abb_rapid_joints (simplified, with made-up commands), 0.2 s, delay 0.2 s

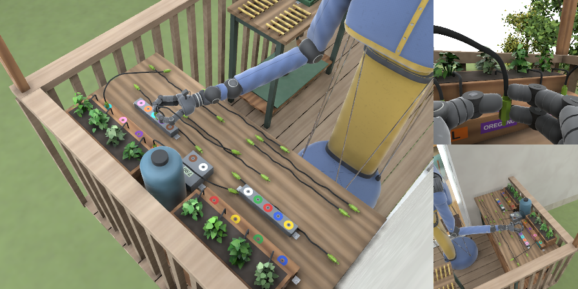R joints -3 9 16 91 6 -2 100, 820 -579 949, 93 -36 -1, -36 -93 -2, 5, tips 0 -15 157, 15 10 160, -15 15 159. Torso joints 942. Base. Camera 1377 341 2195, -41 -41 -81, -70 71 0
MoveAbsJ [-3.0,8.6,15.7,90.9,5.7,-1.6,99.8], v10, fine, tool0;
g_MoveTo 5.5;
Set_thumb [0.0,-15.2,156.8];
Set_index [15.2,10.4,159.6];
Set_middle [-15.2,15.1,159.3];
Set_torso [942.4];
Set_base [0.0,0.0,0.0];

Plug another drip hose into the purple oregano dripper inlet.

MoveAbsJ [4.4,16.2,14.1,78.9,-6.0,3.0,104.9], v300, fine, tool0;
g_MoveTo 0.3;
Set_thumb [0.0,4.5,143.4];
Set_index [15.2,-8.3,148.3];
Set_middle [-15.2,-3.6,148.6];
Set_base [0.0,0.1,0.0];
